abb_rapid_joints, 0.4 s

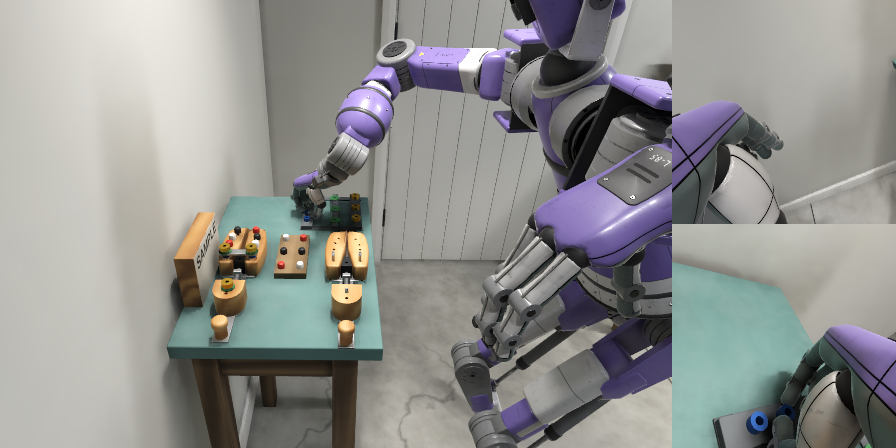R joints 118 49 -116 114 -141 85 -57, 516 -253 9, 4 -4 -100, 71 -71 6, 3, tips 17 33 107, 19 59 108, 6 43 74, -10 41 66. L joints 130 120 -53 128 102 -93 21, 269 441 332, 0 0 -100, -98 -18 0, 96, tips 15 12 123, 21 -106 124, 4 -106 125, -13 -107 122. Torso joints 366. Base. Camera 438 709 573, 1 -85 -52, -100 -1 0
T_ROB_R: MoveAbsJ [118.0,49.3,-115.8,113.8,-140.9,84.8,-57.0], vmax, fine, tool0;
T_ROB_R: g_MoveTo 3.3;
T_ROB_R: Set_thumb [17.4,32.8,106.7];
T_ROB_R: Set_index [18.6,58.9,108.5];
T_ROB_R: Set_middle [6.1,43.3,74.2];
T_ROB_R: Set_ring [-9.9,40.5,66.2];
T_ROB_L: MoveAbsJ [129.6,119.5,-53.1,128.1,102.0,-92.7,21.1], vmax, fine, tool0;
T_ROB_L: g_MoveTo 96.0;
T_ROB_L: Set_thumb [15.1,12.0,123.1];
T_ROB_L: Set_index [21.1,-105.7,124.2];
T_ROB_L: Set_middle [4.0,-106.2,125.3];
T_ROB_L: Set_ring [-12.5,-106.9,121.5];
Set_torso [365.8];
Set_base [0.0,0.0,0.0];

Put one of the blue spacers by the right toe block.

T_ROB_R: MoveAbsJ [119.3,49.8,-115.2,115.1,-139.7,86.0,-57.7], vmax, fine, tool0;
T_ROB_R: g_MoveTo 0.3;
T_ROB_R: Set_thumb [18.4,37.0,103.8];
T_ROB_R: Set_index [19.4,53.8,105.5];
T_ROB_R: Set_middle [6.1,43.4,70.1];
T_ROB_R: Set_ring [-9.9,40.6,62.1];
Set_base [-0.2,-0.2,0.0];
